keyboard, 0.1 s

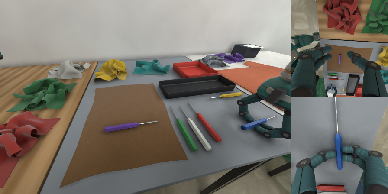R 310 248 185, 0 100 -1, 31 -1 -95, 12, tips 0 -16 129, 12 13 130, -12 13 130. L -222 37 134, 0 100 -1, -21 1 98, 39, tips 0 29 145, 12 -28 146, -12 -28 146. Base. Head -12 38. Camera 247, 0 61 79, 100 0 0

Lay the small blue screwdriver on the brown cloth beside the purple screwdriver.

R> x12
